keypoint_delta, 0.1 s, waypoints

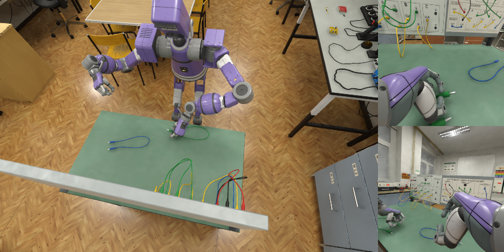R -473 787 668, 57 75 -33, 3 -42 -91, 9, tips 18 30 106, 18 65 108, 6 43 74, -10 40 66. L -148 994 515, -55 82 13, 8 -11 99, 0, tips 16 -35 107, 24 -55 108, 7 -44 64, -10 -42 56. Base. Camera 1018, -4 87 49, 100 4 0

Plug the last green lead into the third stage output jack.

R500500499501497497501501505t500500500i500500500m500500500r500500500 L497465487501501500501501500t502488494i497510493m500500500r500500500 B500500500
